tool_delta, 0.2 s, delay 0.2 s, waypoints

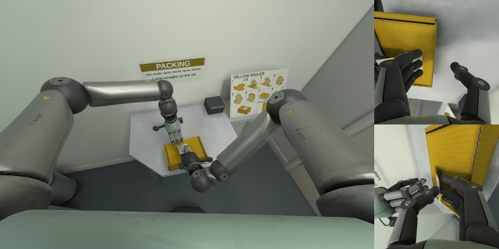R -6 638 308, -24 60 77, 15 80 -58, 0, tips 0 -3 142, 23 17 146, 0 10 144, -23 17 147. L -63 638 404, 8 100 -1, -29 3 96, 55, tips 0 37 145, 23 -36 147, 0 -36 147, -23 -36 147. Base. Head 1 53. Camera 1564, 0 80 60, 100 0 0

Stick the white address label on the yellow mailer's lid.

R500516510501501499500t500513492i500500500m500485493r500500500 L467501514504506501501t500500500i500500500m500500500r500500500 B500500500 E499501
